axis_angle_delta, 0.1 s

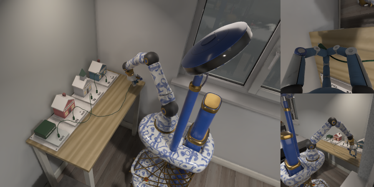R 475 -316 71, -12 -43 -89, 51 75 -43, 1, tips 0 -9 130, 8 1 133, -9 2 133. Base. Camera -134 962 1277, 29 -67 -68, -88 -47 9

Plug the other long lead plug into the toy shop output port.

position: 1.5 0.7 1.4; rotation: 0.33 -0.68 -0.65 9.2; gripper: 0.0; thumb: 0.0 0.6 -0.3; index: -1.6 -0.6 -1.2; middle: 1.6 -0.6 -1.2
base: 0.0 0.0 0.0
